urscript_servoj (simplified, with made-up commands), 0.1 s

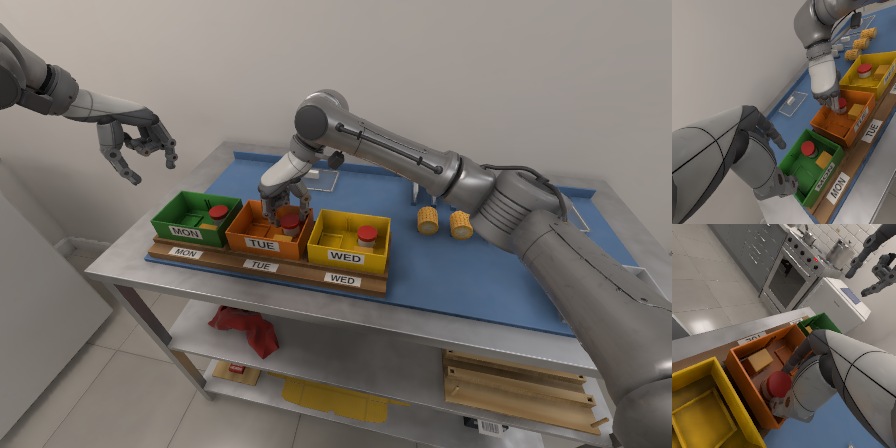R joints 75 23 -53 89 91 -79 -27, 609 102 76, 2 -9 -100, -23 97 -9, 23, tips 14 23 134, 16 75 136, 7 48 67, -11 47 60. L joints 84 94 -69 123 99 -54 16, 585 326 214, 0 0 -100, -82 58 0, 28, tips 14 -20 134, 16 -82 135, 7 -47 80, -11 -44 71. Torso joints 632. Base. Head 0 42. Camera 139 2 487, 74 0 -67, 0 -100 0
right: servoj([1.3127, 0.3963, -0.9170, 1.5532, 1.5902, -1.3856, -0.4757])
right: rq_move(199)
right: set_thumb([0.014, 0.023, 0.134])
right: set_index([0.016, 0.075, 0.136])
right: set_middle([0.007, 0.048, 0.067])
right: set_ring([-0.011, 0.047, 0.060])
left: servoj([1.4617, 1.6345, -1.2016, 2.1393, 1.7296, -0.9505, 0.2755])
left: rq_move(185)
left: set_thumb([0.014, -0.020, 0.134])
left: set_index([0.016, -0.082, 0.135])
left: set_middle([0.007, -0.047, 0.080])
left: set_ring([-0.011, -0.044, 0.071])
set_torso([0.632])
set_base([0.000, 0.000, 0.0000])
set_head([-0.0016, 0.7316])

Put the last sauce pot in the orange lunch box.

right: servoj([1.3053, 0.3951, -0.9216, 1.5546, 1.5828, -1.3794, -0.4779])
right: rq_move(235)
right: set_thumb([0.013, 0.034, 0.132])
right: set_index([0.017, 0.064, 0.133])
right: set_middle([0.007, 0.048, 0.068])
right: set_ring([-0.011, 0.046, 0.060])
left: rq_move(186)
set_base([0.000, 0.000, 0.0001])
